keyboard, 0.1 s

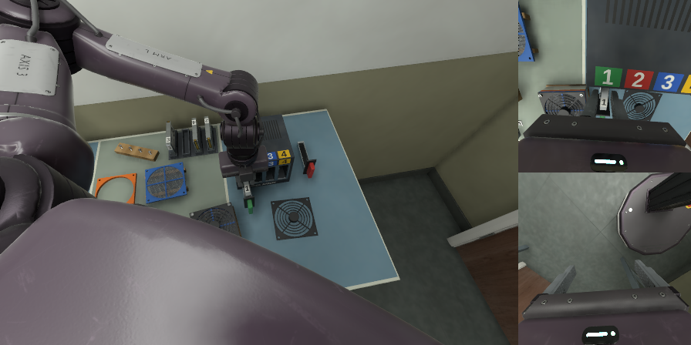R 329 732 -233, 0 100 0, -88 0 48, 110. L -36 590 315, 0 100 0, 98 0 18, 23. Base. Head 29 60. Camera 1502, 0 87 50, 100 0 0

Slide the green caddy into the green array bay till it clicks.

L> d4 r3 s18
